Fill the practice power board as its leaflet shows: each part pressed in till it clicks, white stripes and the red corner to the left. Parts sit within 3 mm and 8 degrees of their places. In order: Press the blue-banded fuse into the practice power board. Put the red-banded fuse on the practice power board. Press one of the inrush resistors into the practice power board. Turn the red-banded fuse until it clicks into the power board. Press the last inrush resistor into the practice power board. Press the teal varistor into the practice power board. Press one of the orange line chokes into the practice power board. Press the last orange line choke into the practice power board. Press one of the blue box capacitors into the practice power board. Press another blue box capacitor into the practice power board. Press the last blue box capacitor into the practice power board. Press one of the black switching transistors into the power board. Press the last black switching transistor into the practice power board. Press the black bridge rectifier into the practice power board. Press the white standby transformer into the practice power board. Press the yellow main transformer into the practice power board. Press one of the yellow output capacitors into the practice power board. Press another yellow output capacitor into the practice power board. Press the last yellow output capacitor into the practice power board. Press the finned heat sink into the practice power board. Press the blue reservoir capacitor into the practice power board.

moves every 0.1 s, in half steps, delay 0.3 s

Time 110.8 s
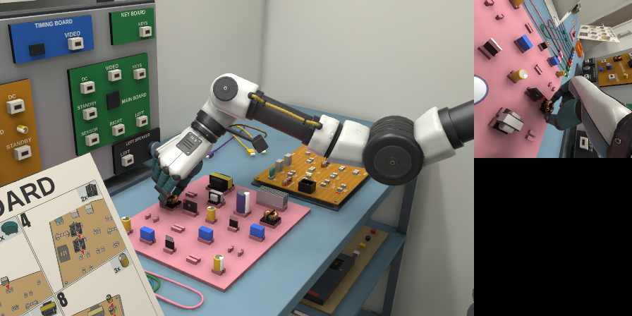C523 R473609469466591522445500416011t515528625i515565625m506544569r490540561l479540555e572573447

R556462521500536500500
R564474523500540500500t500507498i501493498r499501499
R563482525500540500500t500509498i501492498m500501499l500501499
R562490523501540498500t500510497i501491497m500501498r499501498
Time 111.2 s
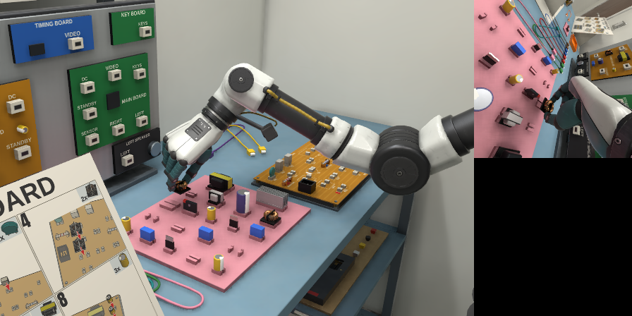C523 R483601473471591529429499430011t515528625i515565625m506544566r491541559l479541553e578581447

R562492523501540498500t500511497i501490497r500501498l500501498
R562494523501540498500t501513497i502488497m500500498
R563496525500540500500r500501499
R562498526500540500500r500501499
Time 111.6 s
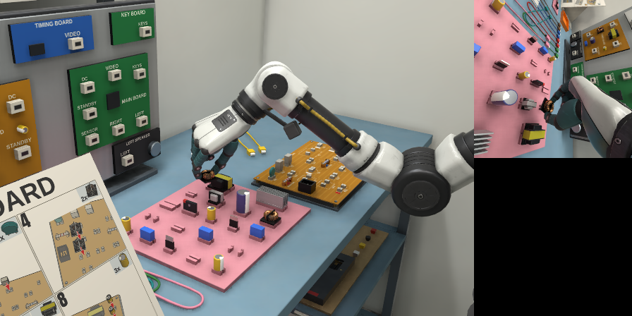C523 R496600479480591536412499452011t515529624i515565625m506545564r490542557l478542552e588590447

R560498525501538498500i501487496
R560496525501538498500
R562496523500540500500
R563496525500540500500t501510497i502490497
